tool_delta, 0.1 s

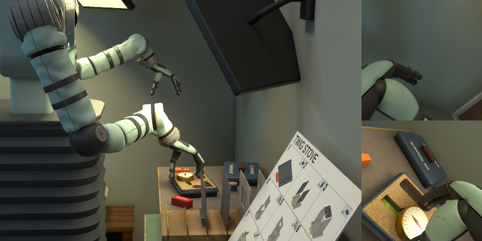R 18 526 1670, 0 100 0, 97 0 24, 62, tips 13 1 105, 18 76 105, 3 77 106. L -55 380 2214, 0 100 0, -99 0 -14, 81, tips 13 10 103, 18 -89 104, 3 -89 105. Camera 568, 0 21 98, 100 -1 0

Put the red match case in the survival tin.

R500500493500500500499t500501500i500500500m500500500
